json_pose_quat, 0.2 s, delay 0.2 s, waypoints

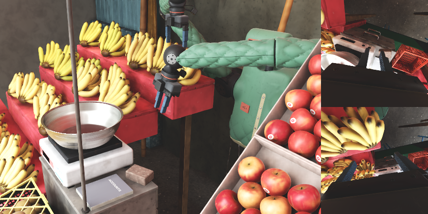R 512 -185 419, 0 0 -100, 0 100 0, 110. L 754 38 236, 17 -20 -97, -2 98 -20, 30. Camera 1441 1006 732, -53 -75 -39, -82 58 1
{"right": {"position": [0.512, -0.185, 0.419], "rotation": [0.001, 0.000, -1.000, 0.000], "gripper": 0.110}, "left": {"position": [0.754, 0.038, 0.236], "rotation": [0.083, -0.018, 0.991, -0.100], "gripper": 0.030}}

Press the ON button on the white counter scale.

{"right": {"position": [0.512, -0.186, 0.419]}, "left": {"position": [0.812, -0.013, 0.151], "rotation": [0.203, 0.001, 0.979, -0.005], "gripper": 0.000}}
